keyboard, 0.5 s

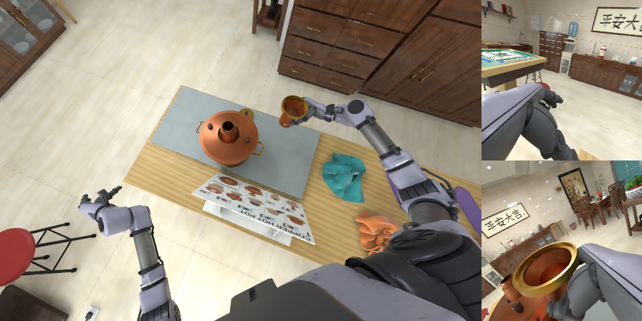R 190 629 392, -85 44 -29, -32 1 95, 51, tips 15 12 124, 23 77 125, 5 79 125, -12 43 56, -28 40 50. L -530 700 96, -26 72 64, 94 3 34, 96, tips 15 12 123, 26 -105 124, 5 -106 125, -16 -106 122, -40 -102 103. Base. Camera 869, 0 95 31, 100 0 0

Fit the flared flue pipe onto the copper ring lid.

R> a102 r44 s16 q11 j2 x15
